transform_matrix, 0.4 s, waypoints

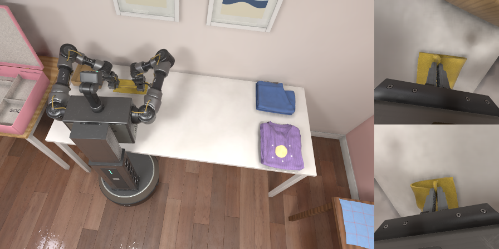R 492 -156 828, 28 -2 -96, -96 8 -28, 6. L 503 56 829, 28 -2 -96, 95 -9 29, 4. Base. Camera -659 -468 2344, 48 -2 -88, 2 -100 4
right matrix: -0.086 -0.955 0.283 0.492 -0.996 0.083 -0.023 -0.156 -0.002 -0.284 -0.959 0.828; gripper: 0.006
left matrix: 0.091 0.954 0.285 0.503 0.996 -0.088 -0.023 0.056 0.003 0.285 -0.958 0.829; gripper: 0.004
base: 0.000 0.000 0.000

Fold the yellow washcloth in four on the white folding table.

right matrix: -0.089 -0.957 0.275 0.491 -0.996 0.084 -0.028 -0.157 0.003 -0.276 -0.961 0.827; gripper: 0.007
left matrix: 0.091 0.955 0.281 0.502 0.996 -0.088 -0.021 0.057 0.004 0.282 -0.959 0.828; gripper: 0.000
